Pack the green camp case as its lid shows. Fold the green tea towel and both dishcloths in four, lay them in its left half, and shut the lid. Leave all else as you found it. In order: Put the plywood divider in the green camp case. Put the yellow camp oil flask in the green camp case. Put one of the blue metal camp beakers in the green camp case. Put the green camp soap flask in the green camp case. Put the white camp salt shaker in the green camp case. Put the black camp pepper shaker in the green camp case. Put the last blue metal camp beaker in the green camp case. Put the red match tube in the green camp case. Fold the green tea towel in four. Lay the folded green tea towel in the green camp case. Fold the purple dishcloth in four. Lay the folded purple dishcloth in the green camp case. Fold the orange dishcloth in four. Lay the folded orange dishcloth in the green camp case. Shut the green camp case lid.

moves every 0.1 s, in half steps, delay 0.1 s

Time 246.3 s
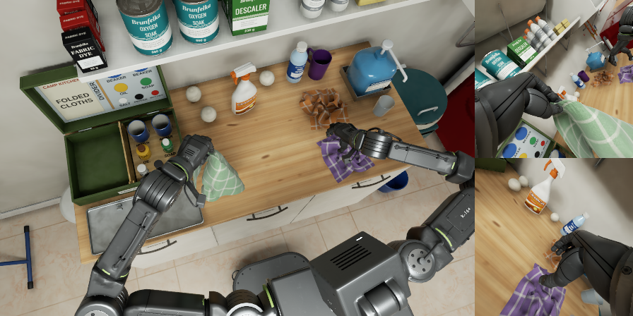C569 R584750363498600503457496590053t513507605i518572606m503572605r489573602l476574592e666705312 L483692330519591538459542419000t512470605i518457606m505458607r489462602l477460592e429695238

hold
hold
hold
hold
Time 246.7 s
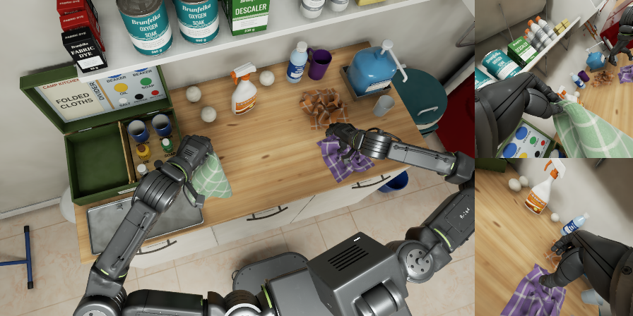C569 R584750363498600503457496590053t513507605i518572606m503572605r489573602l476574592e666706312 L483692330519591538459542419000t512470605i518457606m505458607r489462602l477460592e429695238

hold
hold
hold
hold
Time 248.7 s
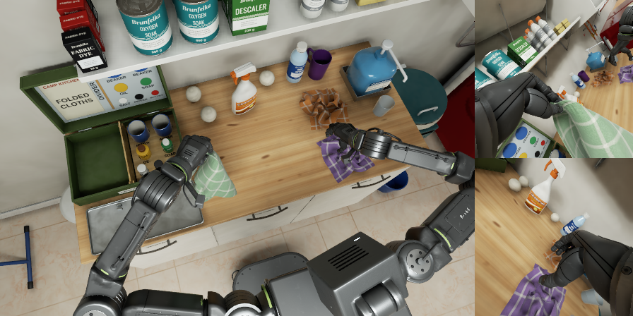C569 R584750363498600503457496590053t513507605i518572606m503572605r489573602l476574592e666706312 L483692330519591538459542419000t512470605i518457606m505458607r489462602l477460592e429695238

hold
hold
hold
hold
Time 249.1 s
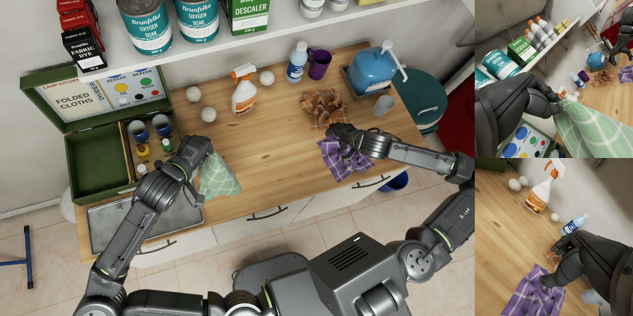C569 R584750363498600503457496590053t513507605i518572606m503572605r489573602l476574592e666706312 L483692330519591538459542419000t512470605i518457606m505458607r489462602l477460592e429695238

hold
hold
hold
hold
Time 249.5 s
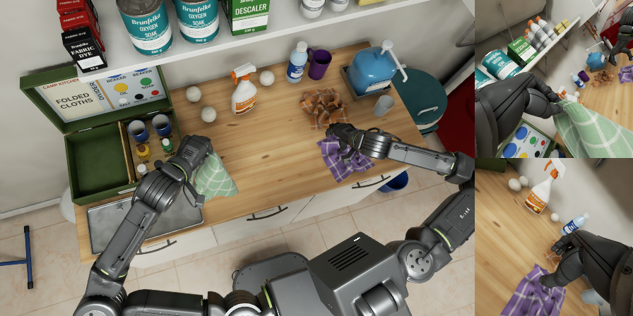C569 R584750363498600503457496590053t513507605i518572606m503572605r489573602l476574592e666706312 L483692330519591538459542419000t512470605i518457606m505458607r489462602l477460592e429695238

hold
hold
hold
hold
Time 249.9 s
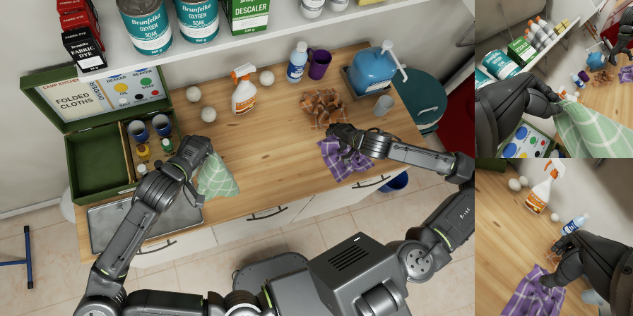C569 R584750363498600503457496590053t513507605i518572606m503572605r489573602l476574592e666706312 L483692330519591538459542419000t512470605i518457606m505458607r489462602l477460592e429695238

hold
hold
hold
hold
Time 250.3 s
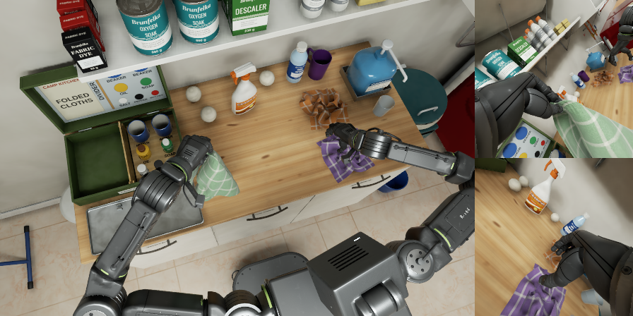C569 R584750363498600503457496590053t513507605i518572606m503572605r489573602l476574592e666706312 L483692330519591538459542419000t512470605i518457606m505458607r489462602l477460592e429695238

hold
hold
hold
hold
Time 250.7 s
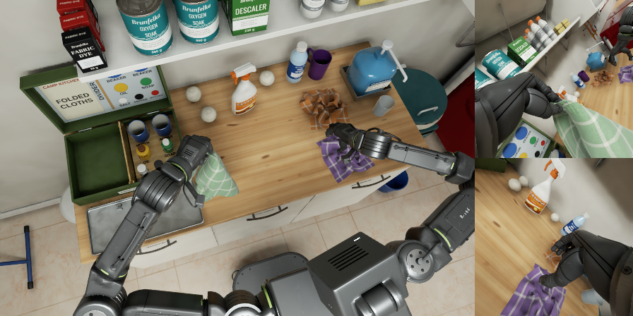C569 R584750363498600503457496590053t513507605i518572606m503572605r489573602l476574592e666706312 L483692330519591538459542419000t512470605i518457606m505458607r489462602l477460592e429695238

hold
hold
hold
hold
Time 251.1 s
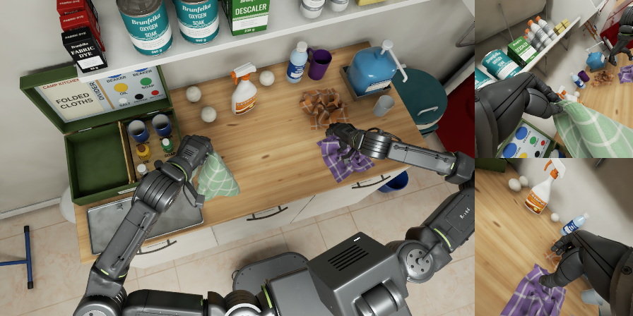C569 R584750363498600503457496590053t513507605i518572606m503572605r489573602l476574592e666706312 L483692330519591538459542419000t512470605i518457606m505458607r489462602l477460592e429695238

hold
hold
hold
hold
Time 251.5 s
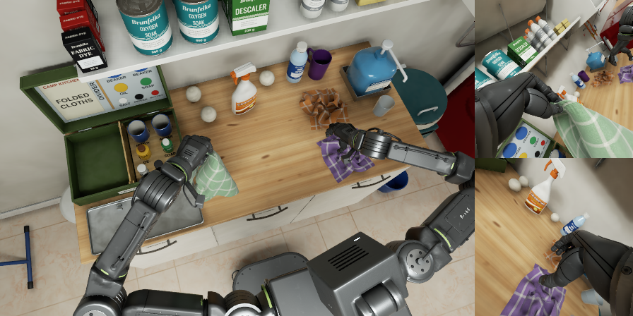C569 R584750363498600503457496590053t513507605i518572606m503572605r489573602l476574592e666706312 L483692330519591538459542419000t512470605i518457606m505458607r489462602l477460592e429695238

hold
hold
hold
hold
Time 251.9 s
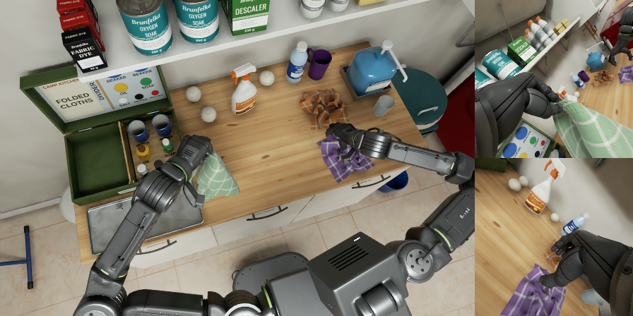C569 R584750363498600503457496590053t513507605i518572606m503572605r489573602l476574592e666706312 L483692330519591538459542419000t512470605i518457606m505458607r489462602l477460592e429695238

hold
hold
hold
hold
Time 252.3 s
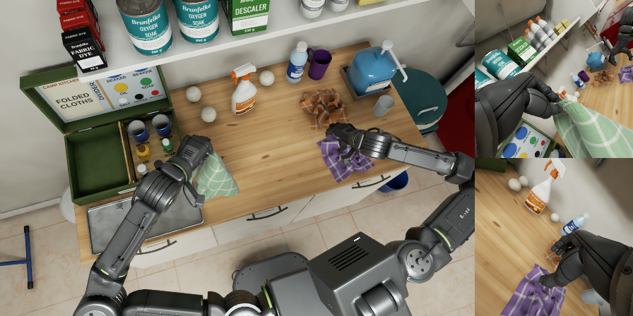C569 R584750363498600503457496590053t513507605i518572606m503572605r489573602l476574592e666706312 L483692330519591538459542419000t512470605i518457606m505458607r489462602l477460592e429695238

hold
hold
hold
hold
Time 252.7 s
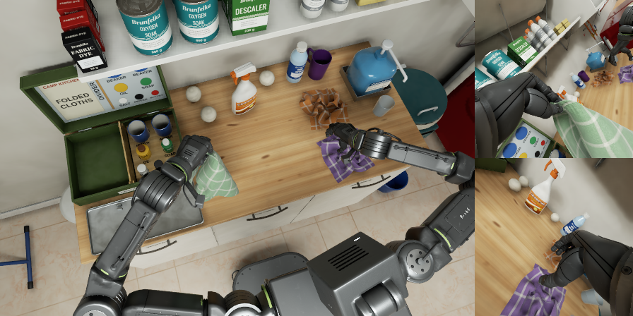C569 R584750363498600503457496590053t513507605i518572606m503572605r489573602l476574592e666706312 L483692330519591538459542419000t512470605i518457606m505458607r489462602l477460592e429695238

hold
R502498499 L504500511
R504498501 L507502527498500501500
R507498502 L511506545
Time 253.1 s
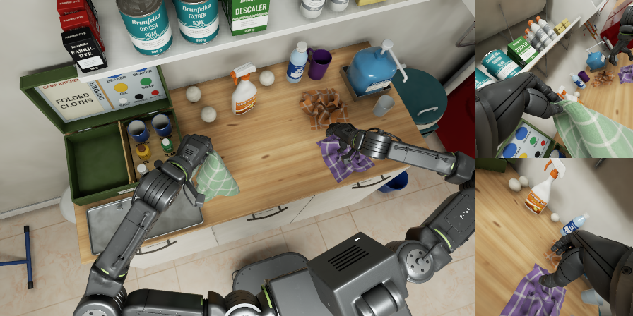C569 R584750363498600503457496590053t513507605i518572606m503572605r489573602l476574592e666706312 L483692331519591538459542419000t512470605i518457606m505458607r489462602l477460592e429695238

R509498503 L512506557497500503500
R509496503 L515506565
R509496503 L515506565499502503500
R509496501 L515506565498502501500
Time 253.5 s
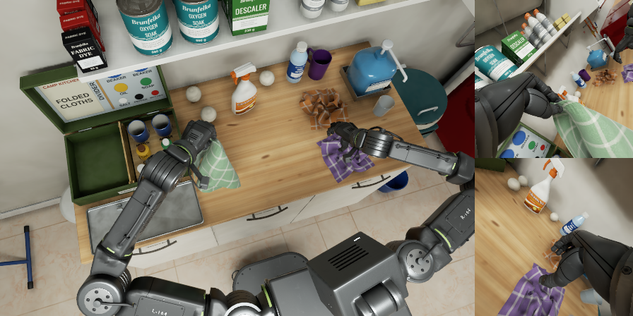C569 R585750364498600503457496590053t513507605i518572606m503572605r489573602l476574592e666706311 L485693341518592536458540418000t512470605i518457606m505458607r489462602l477460592e431693248

R509496501 L515506565498502501500
R509496501 L515508565499500503500
R509496501 L513510565499500503500e525488557
R509498501 L512514563499500503500
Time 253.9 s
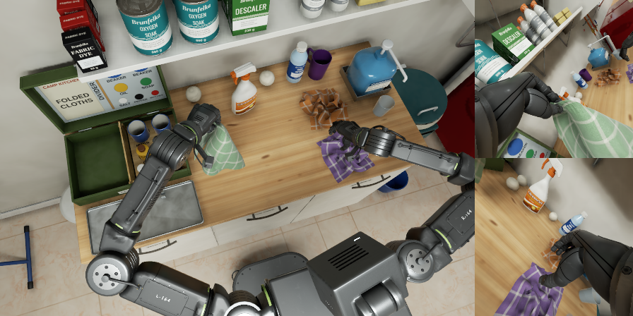C569 R587750365498600503457496590053t513507605i518572606m503572605r489573602l476574592e667706310 L488695353518592534457538418000t512470605i518457606m505458607r489462602l477460592e434692259

R507496502 L510516562499500503500
R507496502 L509520560496500501500
R508496504 L507522561
R509496503 L509528558497500503500
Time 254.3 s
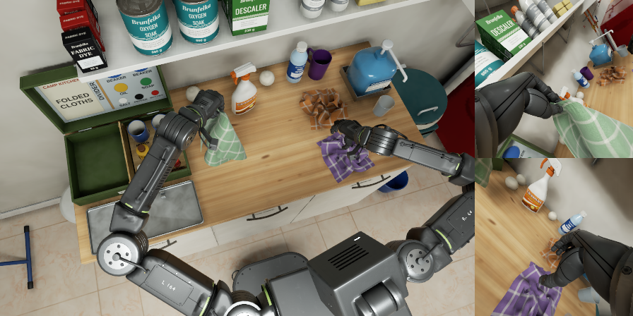C569 R588749365498600503457496590053t513507605i518572606m503572605r489573602l476574592e668706310 L490698365517593532456536418000t512470605i518457606m505458607r489462602l477460592e439691268

R509496501 L509536554
R509496501 L511546541497500503500
R507496502 L513554525496498501500
R507496502 L516560510497498503500e506512513
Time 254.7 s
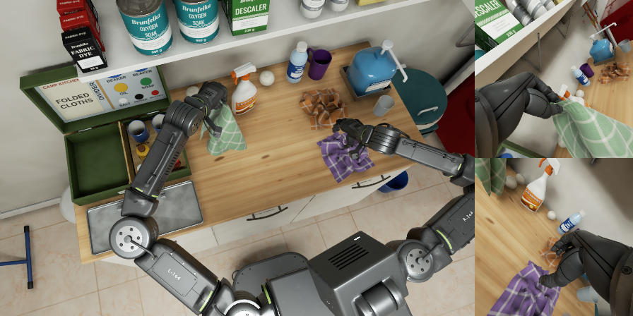C569 R590749366498600503457496590053t513507605i518572606m503572605r489573602l476574592e668706309 L491705374516594529455533417000t512470605i518457606m505458607r489462602l477460592e443692276

R507496502 L518562496497500503500
R507496502 L523560488
R507496502 L532556483496500501500
R507496502 L539554479
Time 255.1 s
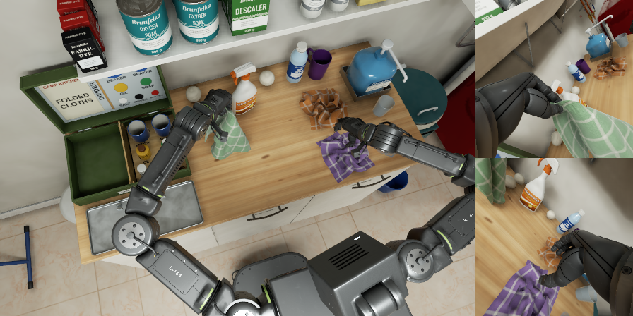C569 R591749367498600503457496590053t513507605i518572606m503572605r489573602l476574592e669706308 L495716374514595528455531416000t512470605i518457606m505458607r489462602l477460592e444695278

R509496501 L543548477
R509496501 L545546477498500501500
R509496501 L547544476498500501500
R507496502 L547544476496500501500
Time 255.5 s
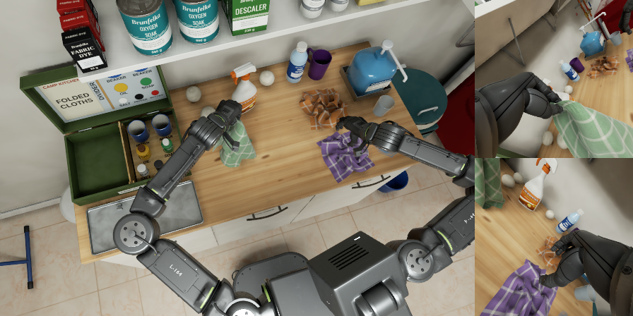C569 R593748368498600503457496590053t513507605i518572606m503572605r489573602l476574592e669706307 L502725371513596526455530416000t512470605i518457606m505458607r489462602l477460592e444697278

R507496502 L547546476
R508496504 L547544476496500501500e508506512
R508496504 L546544474
R507496502 L546544474
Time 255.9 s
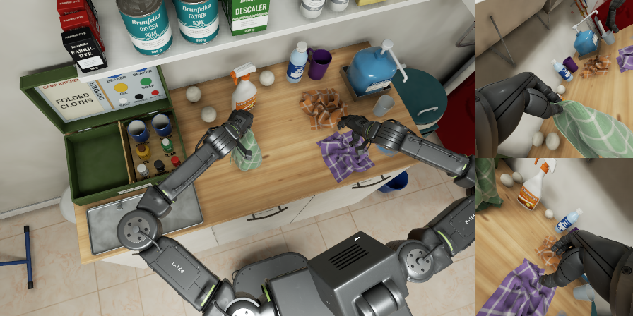C569 R594748369498600503457496590053t513507605i518572606m503572605r489573602l476574592e670706306 L511733367513596524455527415000t512470605i518457606m505458607r489462602l477460592e445699280

R506498500 L548544474498502501500
R507498502 L547546476496502501500
R507496502 L547544476
R509496501 L547546476497500503500
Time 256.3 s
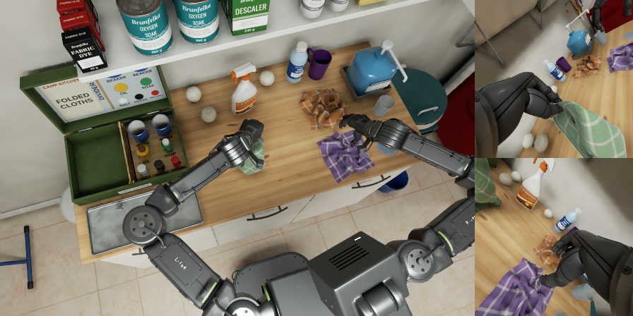C569 R596747370498600503457496590053t513507605i518572606m503572605r489573602l476574592e670706306 L519741363512597523454526415000t512470605i518457606m505458607r489462602l477460592e447702283

R509496501500502500500 L545544477
R507496502 L547546476
R507496502 L545546477498500501500e522526522
R507496502 L544548475e521526520
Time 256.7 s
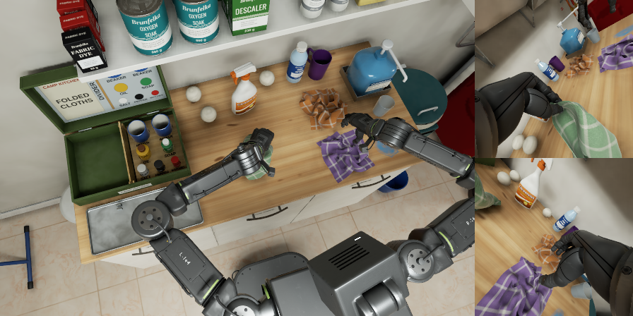C569 R597747370498600503458496590053t513507605i518572606m503572605r489573602l476574592e671706305 L528750359511597522454524414000t512470605i518457606m505458607r489462602l477460592e450706286

R507496502 L542548476496500501500
R507496502 L542548476
R507496502 L543548477
R507496502 L541548478498500501500
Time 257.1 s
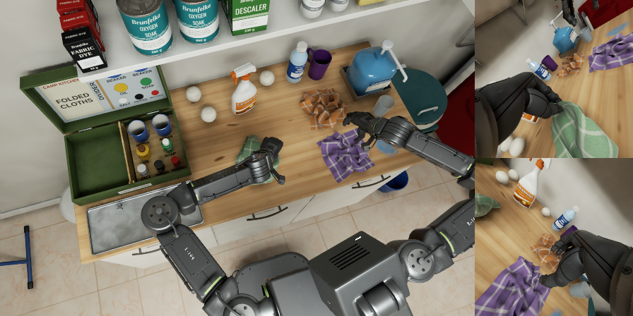C569 R599747371498600503458496591053t513507605i518572606m503572605r489573602l476574592e671705305 L536758356510598520454522414000t512470605i518457606m505458607r489462602l477460592e454711290

R507496502 L541548478498500501500
R507496502 L541548476
R507496502 L542548476498500501500
R506496500 L542548476496500501500e533532518
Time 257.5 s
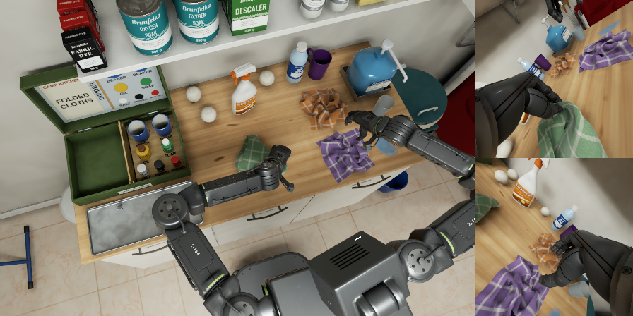C569 R600746372498600503458496590053t513507605i518572606m503572605r489573602l476574592e671705304 L543767352510598519454521414000t512470605i518457606m505458607r489462602l477460592e458718293

R506496500 L543550477e535532518
R507496502 L543550477499500503500e537532517
R505496503 L541548478499500503500
R505496503 L537544479
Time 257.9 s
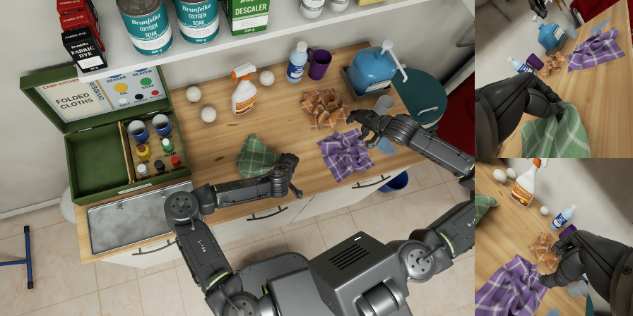C569 R602746373498600503458496590053t513507605i518572606m503572605r489573602l476574592e672706303 L551776349508598517454519413000t512470605i518457606m505458607r489462602l477460592e464724296

R504496501 L534538481498500501500
R504496499 L526530483
R502496499 L519520487
L512512492
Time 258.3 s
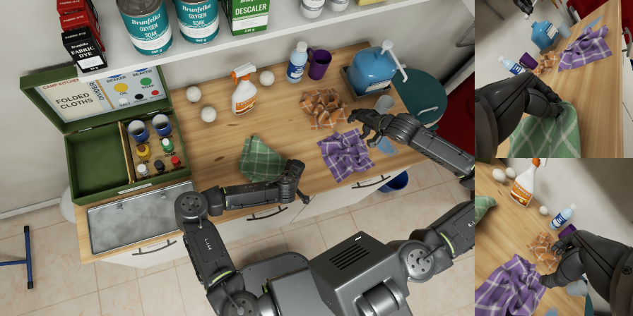C569 R602746373498600503458496590053t513507605i518572606m503572605r489573602l476574592e672706303 L557783346508598516454518413000t512470605i518457606m505458607r489462602l477460592e470730298

R499498498 L505504496500500500500
hold
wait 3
L497498497
L495498497
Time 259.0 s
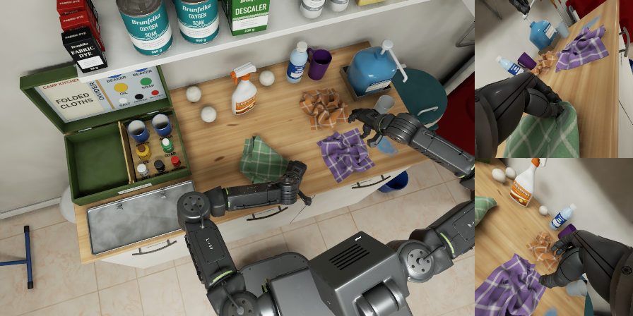C569 R603746374498600503458496590053t513507605i518572606m503572605r489573602l476574592e672706303 L558784345508598516454517413000t512470605i518457606m505458607r489462602l477460592e471731298

hold
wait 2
Lt504468484i497519491r500499500
Lt503479491i498509496m498503497r499492501l498494502
Lt501501498i500488501m498487499r498483502l497483502
